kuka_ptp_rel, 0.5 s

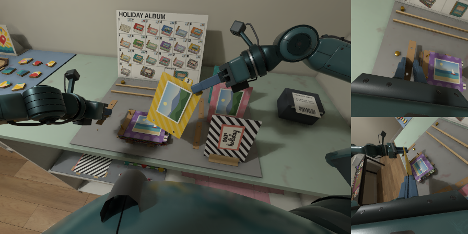R joints 65 77 -59 128 114 -47 3, 398 -150 224, 27 79 -56, 70 -56 -45, 1. L joints 97 47 -112 117 -130 48 63, 515 127 91, 58 -28 -77, -43 -90 0, 20. Torso joints 346. Base. Head -14 49. Camera 105 -19 471, 64 -16 -75, -25 -97 0

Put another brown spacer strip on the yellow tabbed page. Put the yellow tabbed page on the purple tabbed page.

R: PTP_REL {A1 0.89, A2 -3.93, A3 -3.68, A4 5.84, A5 -21.57, A6 12.22, A7 35.02}
R: GRIP(0.2)
L: PTP_REL {A1 -0.02, A2 2.52, A3 -0.31, A4 0.98, A5 0.03, A6 -0.78, A7 -1.52}
L: GRIP(0.0)
